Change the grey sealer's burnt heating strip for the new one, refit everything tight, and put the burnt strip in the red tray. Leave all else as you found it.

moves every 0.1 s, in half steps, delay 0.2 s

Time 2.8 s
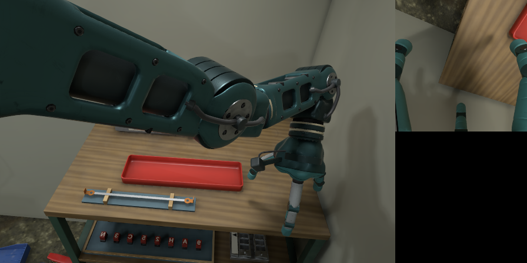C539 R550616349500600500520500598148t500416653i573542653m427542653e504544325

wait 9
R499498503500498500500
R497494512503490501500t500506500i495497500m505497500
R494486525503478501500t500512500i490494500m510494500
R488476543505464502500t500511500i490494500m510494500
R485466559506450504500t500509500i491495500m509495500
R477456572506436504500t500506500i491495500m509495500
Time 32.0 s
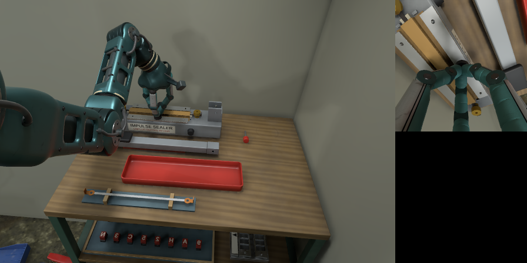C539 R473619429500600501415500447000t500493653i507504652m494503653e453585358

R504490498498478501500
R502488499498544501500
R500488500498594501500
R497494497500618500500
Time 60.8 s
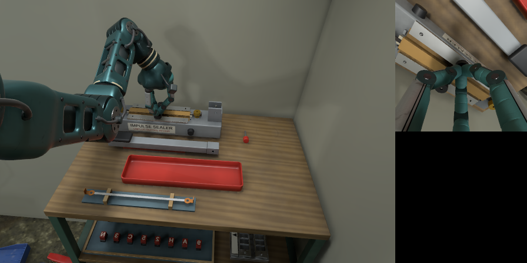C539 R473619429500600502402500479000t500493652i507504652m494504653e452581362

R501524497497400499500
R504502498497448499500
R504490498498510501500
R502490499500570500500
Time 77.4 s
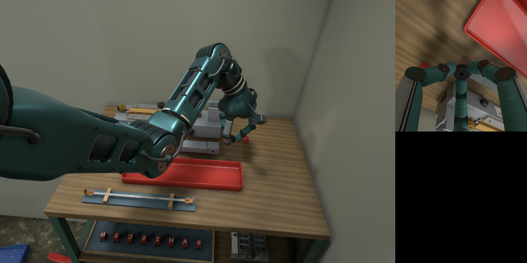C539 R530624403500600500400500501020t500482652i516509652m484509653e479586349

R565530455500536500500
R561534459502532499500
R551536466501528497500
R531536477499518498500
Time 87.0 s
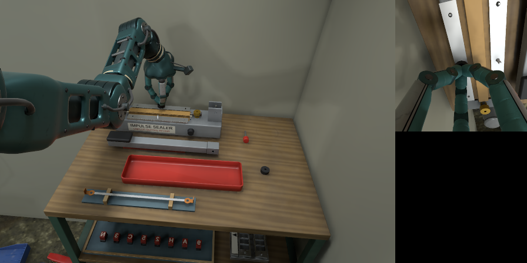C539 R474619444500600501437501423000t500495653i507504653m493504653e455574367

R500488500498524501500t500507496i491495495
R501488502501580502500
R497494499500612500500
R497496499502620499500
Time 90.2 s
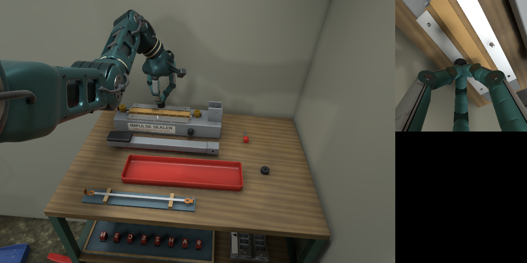C539 R474618444500600500405500469000t500494653i507504653m493504653e453567372

hold
Ri495497497
R500512500
R500534500m505497497
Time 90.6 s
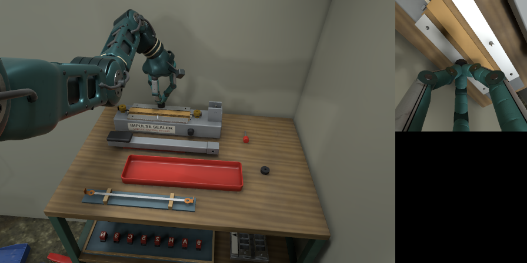C539 R474618444500600500404500472000t500493653i507504653m493504653e452565373

R500540500500476500500t500505497
R499534498499432503500t500506497i493496496m507496496
R499534498496396502500t500507497i492495496m508495496
R500534500496380500500i491495496
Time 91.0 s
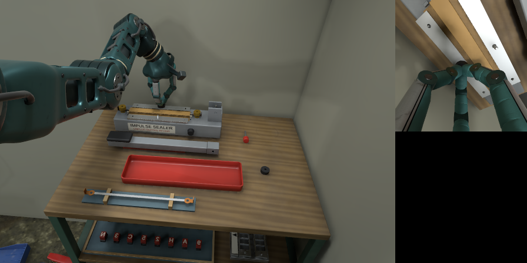C539 R474619444501600501408501460000t500494653i507504652m493504652e453566372

R499522498497398499500
R499500498498444501500
R500488500496504502500
R500488500498566501500
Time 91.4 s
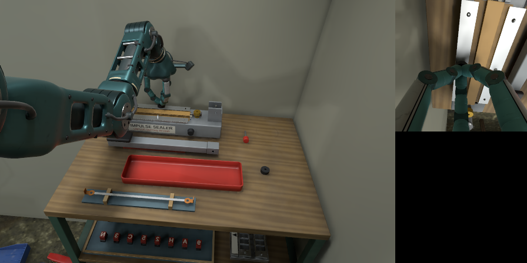C539 R474619444501600501458501409000t500494653i507504653m493504653e457577365

R499490498500606500500t500508496
R497496499502620499500
R500508500502602499500
R501532502502556499500
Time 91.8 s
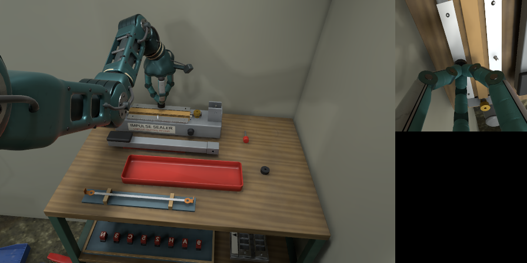C539 R474618444500600500420499440000t500494653i507504653m493504653e455574368

R501540502500496500500
R497534499498436501500
R497534499496396502500
R499534498496378500500
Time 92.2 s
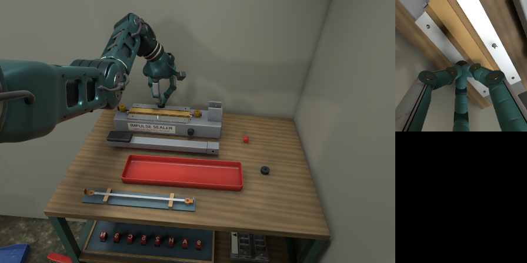C539 R474619444500600502407501463000t500494653i507504653m493504653e453566372

R499526498497392499500
R499504498498438501500
R501488497498496501500
R500488500498558501500
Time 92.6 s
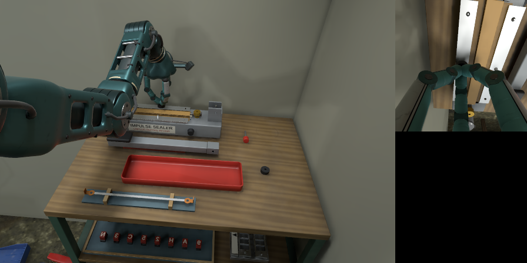C539 R474619444501600501458501409000t500494653i507504653m493504653e457577365

R498490501500602500500
R497494499502620499500
R501504502502606499500
R502528504502560499500
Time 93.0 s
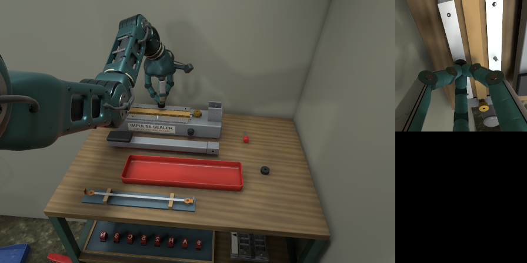C539 R474618443499600499421499439000t500494653i507504653m493504653e455574368

R501542502500502500500
R497534499500440500500
R497534499498400501500
R499534498496380500500
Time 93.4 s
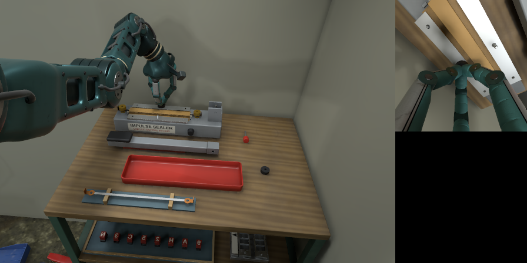C539 R474619444500600501407501463000t500494653i507504653m493504653e453565373

R499526498496390500500
R501506497498434501500
R501490497498490501500
R500488500498552501500
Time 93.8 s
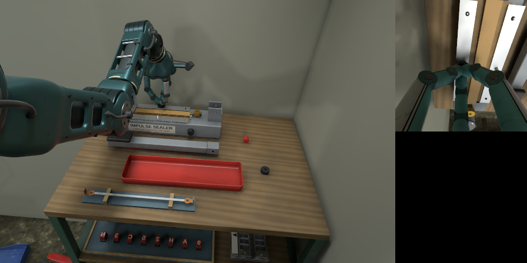C539 R474619444500600501457501410000t500494653i507504653m493504653e457577365

R498488501500598500500
R497494499502620499500
R498504501502610499500
R502526504501564497500
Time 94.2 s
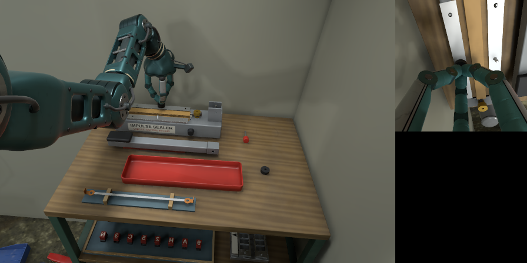C539 R474618444499600499422499437000t500494653i507504653m493504653e455574367

R502540504499508498500
R499534498500446500500
R499534498499402503500
R499534498496380502500
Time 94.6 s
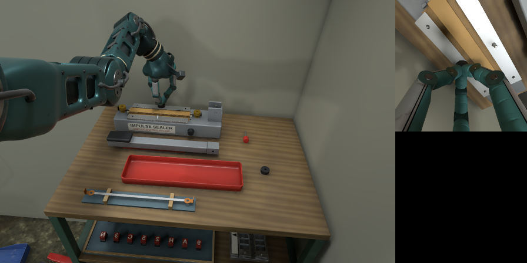C539 R474619444501600501406501465000t500494653i507504653m493504653e452565373

R499528498496386500500
R501508497497428499500
R501490497498484501500
R500488500498548501500
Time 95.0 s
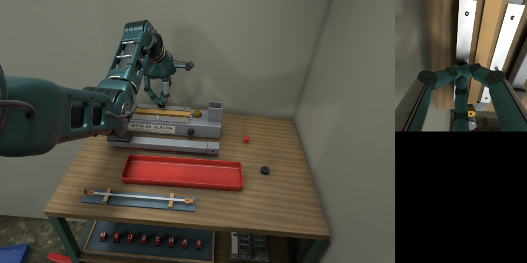C539 R474619444500600501456501410000t500494653i507504653m493504653e456577365

R498488501500596500500
R497494499502618499500
R500502500502610499500
R501524502502570499500
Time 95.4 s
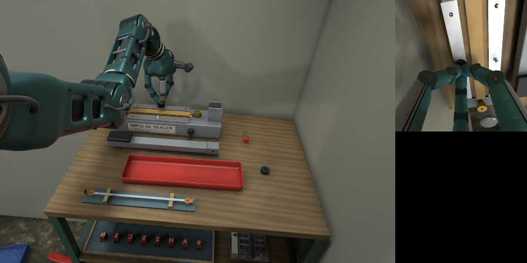C539 R474618444500600499424499435000t500494653i507504653m493504653e455574367

R502540504502516499500
R500534500500452500500
R497534499498406501500
R499534498496382500500
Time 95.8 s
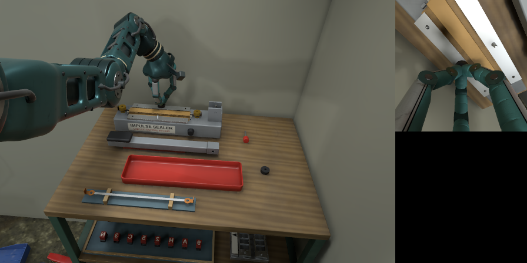C539 R474619444500600501406501466000t500494653i507504653m493504653e453565373

R499530498496384500500
R499510498498424501500
R501490497498476501500
R500488500498540501500
